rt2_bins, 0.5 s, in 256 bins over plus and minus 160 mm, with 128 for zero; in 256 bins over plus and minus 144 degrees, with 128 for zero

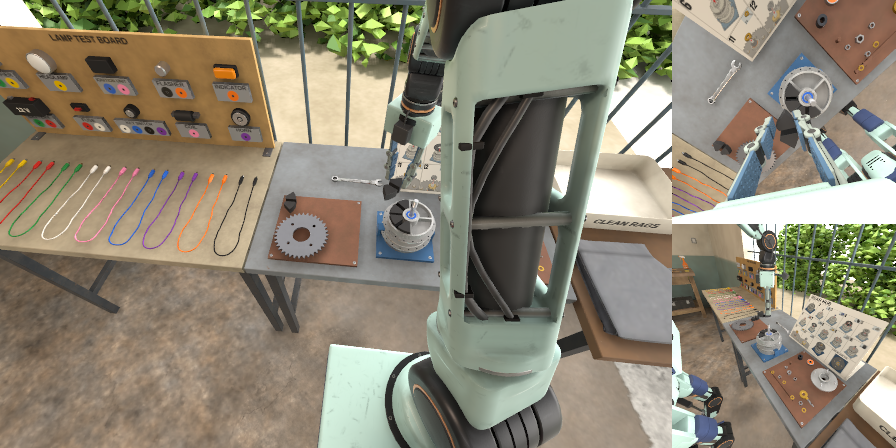R 497 47 212, 0 1 -100, -54 -84 -1, 33. Base. Camera -9 143 711, 57 6 -82, 11 -99 0

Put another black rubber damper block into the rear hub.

0 100 59 101 128 128 119 197 128 128 128
